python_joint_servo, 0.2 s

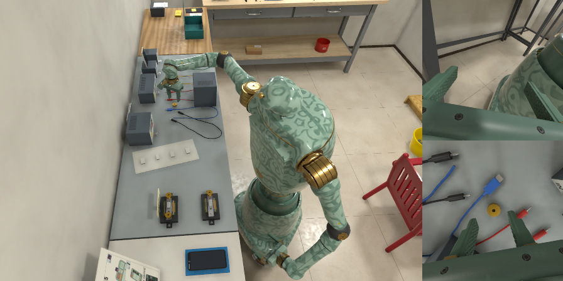R joints 105 99 -95 91 -124 108 -79, 353 -621 913, 0 1 -100, 59 -80 -1, 49. L joints -10 30 -13 67 141 -80 73, 238 224 565, 21 -91 -34, -96 -25 7, 110. Torso joints 254. Base. Camera 724 615 2029, -29 -58 -76, -90 44 1
right.servo_j([1.829, 1.728, -1.652, 1.590, -2.171, 1.879, -1.372])
right.gripper.move(0.049)
left.servo_j([-0.172, 0.525, -0.225, 1.162, 2.457, -1.399, 1.267])
left.gripper.move(0.110)
torso.move(0.254)
base.move(0.000, 0.000, 0.000)

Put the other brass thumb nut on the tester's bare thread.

right.servo_j([1.814, 1.725, -1.680, 1.592, -2.148, 1.814, -1.383])
right.gripper.move(0.041)
